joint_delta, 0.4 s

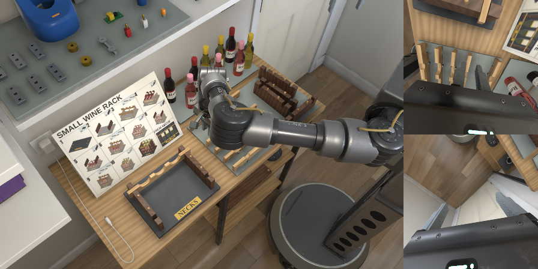R joints 142 54 -141 119 -71 21 -172, 431 -420 291, 0 0 -100, 68 74 0, 110. L joints 96 37 -112 87 -71 5 40, 566 324 123, 1 0 -100, 98 -18 1, 22. Torso joints 875. Base. Camera 135 903 1216, 34 -42 -84, -78 -62 0

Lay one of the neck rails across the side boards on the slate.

L455410535540496453634500 B500500500
